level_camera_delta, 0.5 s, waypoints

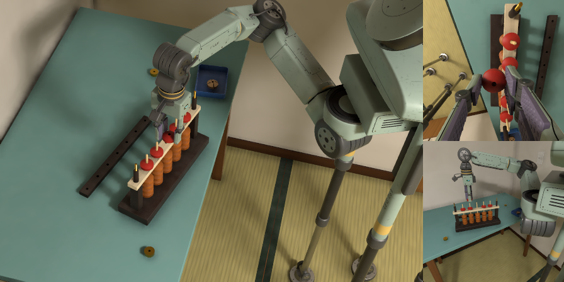R -15 1302 1155, 0 100 -1, -88 0 47, 33. Base. Camera 2300, 5 75 66, 100 -7 0

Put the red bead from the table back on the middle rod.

R491516560501500500496 B500500500
